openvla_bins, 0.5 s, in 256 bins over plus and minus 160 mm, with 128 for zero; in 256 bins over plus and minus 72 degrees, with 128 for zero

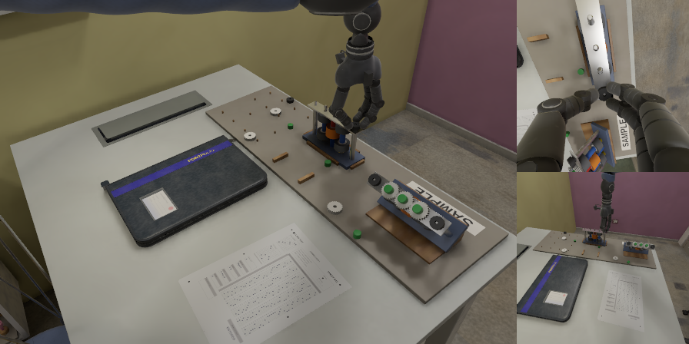R 245 -131 984, 10 75 65, 93 -30 20, 11, tips 0 -18 176, 15 15 178, -15 17 178. Base. Camera 705, -7 -76 -65

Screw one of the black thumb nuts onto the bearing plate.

128 128 127 130 138 137 0 128 128 128 128 129 128 128 130 129 128 128 128
